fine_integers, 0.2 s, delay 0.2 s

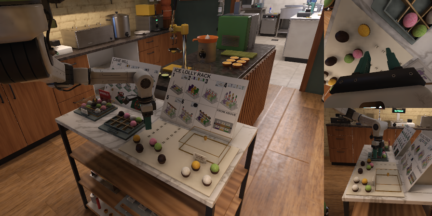R 758 171 900, 1 0 -100, 45 89 0, 46. Base. Camera 279 -555 1450, 55 69 -47, 77 -64 -4
75782,17079,89950,7332,30499,26,4570,0,0,0

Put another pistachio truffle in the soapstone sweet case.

77400,4611,89979,6612,30705,39,4570,-9,-1,0
